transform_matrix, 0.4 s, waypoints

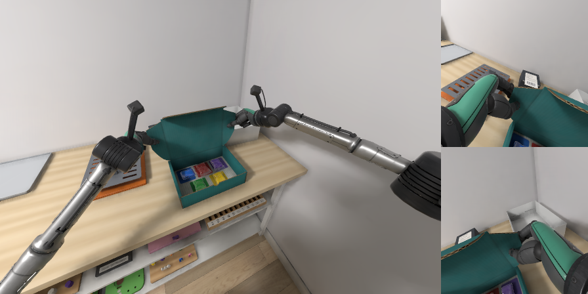R 696 -108 176, 23 76 -61, 96 -29 1, 0, tips 14 41 124, 23 51 125, 6 55 126, -10 41 57, -22 41 52. L 591 174 179, 68 -41 -61, -53 -84 -2, 0, tips 14 -40 123, 25 -50 124, 7 -55 126, -10 -41 57, -22 -41 52. Base. Head -6 30. Camera 149 -9 480, 79 -9 -61, -10 -99 1
right matrix: 0.171 0.958 0.230 0.696 0.586 -0.287 0.758 -0.108 0.792 0.005 -0.610 0.176; gripper: 0.000; thumb: 0.014 0.041 0.124; index: 0.023 0.051 0.125; middle: 0.006 0.055 0.126; ring: -0.010 0.041 0.057; little: -0.022 0.041 0.052
left matrix: 0.505 -0.535 0.678 0.591 -0.340 -0.845 -0.413 0.174 0.793 -0.021 -0.608 0.179; gripper: 0.000; thumb: 0.014 -0.040 0.123; index: 0.025 -0.050 0.124; middle: 0.007 -0.055 0.126; ring: -0.010 -0.041 0.057; little: -0.022 -0.041 0.052
base: 0.000 0.000 0.000
head: -0.102 0.523

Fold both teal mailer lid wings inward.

right matrix: 0.342 0.825 0.450 0.687 0.507 -0.565 0.651 -0.109 0.791 0.005 -0.611 0.174; thumb: 0.021 0.075 0.106; index: 0.019 0.034 0.117; middle: 0.004 0.035 0.114; ring: -0.011 0.042 0.056; little: -0.022 0.042 0.051
left matrix: 0.586 -0.249 0.771 0.584 -0.160 -0.968 -0.191 0.168 0.795 -0.012 -0.607 0.180; thumb: 0.021 -0.069 0.108; index: 0.020 -0.037 0.118; middle: 0.005 -0.036 0.114; ring: -0.010 -0.043 0.056; little: -0.021 -0.041 0.051
head: -0.101 0.523
